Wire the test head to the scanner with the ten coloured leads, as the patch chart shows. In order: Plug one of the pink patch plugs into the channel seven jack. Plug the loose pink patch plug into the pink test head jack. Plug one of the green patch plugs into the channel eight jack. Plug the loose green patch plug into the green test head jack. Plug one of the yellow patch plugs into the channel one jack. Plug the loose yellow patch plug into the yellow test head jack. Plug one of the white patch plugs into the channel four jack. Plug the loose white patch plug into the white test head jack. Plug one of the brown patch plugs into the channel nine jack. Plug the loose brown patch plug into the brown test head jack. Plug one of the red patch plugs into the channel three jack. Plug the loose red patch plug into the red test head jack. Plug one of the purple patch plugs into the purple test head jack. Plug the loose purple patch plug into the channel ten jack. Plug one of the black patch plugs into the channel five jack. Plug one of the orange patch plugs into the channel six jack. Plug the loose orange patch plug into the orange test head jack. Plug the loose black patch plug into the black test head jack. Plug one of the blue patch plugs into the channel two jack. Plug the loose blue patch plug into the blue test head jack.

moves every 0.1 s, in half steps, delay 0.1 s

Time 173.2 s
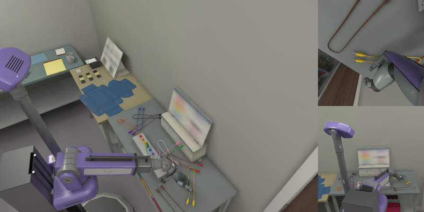C545 R539831395576513436503597523008t515528622i515566623m506536587r492532578l482532570e479790419

R505492499488504581500
R512492495498500580500
R520494493507498580500
R527494490514496580500
R532498489519494578500
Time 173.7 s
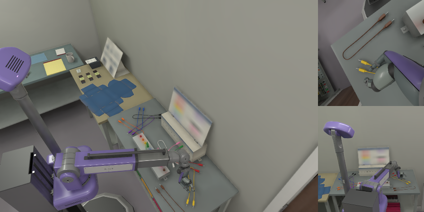C545 R539832395553553433440579515008t515528622i515566623m506536587r492532578l482532570e508780423

R533502487526492575500
R532506484529492570500
R527514481528494556500
R519524479521496540500
R508526482511500520500
